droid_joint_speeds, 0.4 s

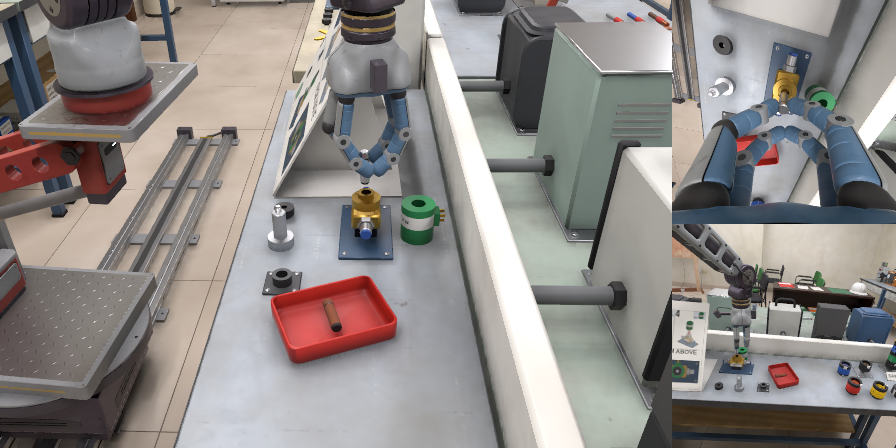R joints 34 38 89 0 53 -54, 810 -345 120, 1 -1 -100, 94 34 0, 7, tips 18 -12 146, 18 11 147, -18 7 146, -18 -5 146. Torso joints 370. Base. Camera 866 -1019 463, -12 83 -54, 99 13 -2

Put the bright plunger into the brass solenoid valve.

[0.00, 0.04, 0.02, 0.00, -0.05, 0.00, 1.00, 0.000, 0.000, 0.000, 0.000, 0.000, 0.000, 0.000, 0.000, 0.000, 0.000, 0.000, 0.000, 0.000, 0.000, 0.000, 0.000]
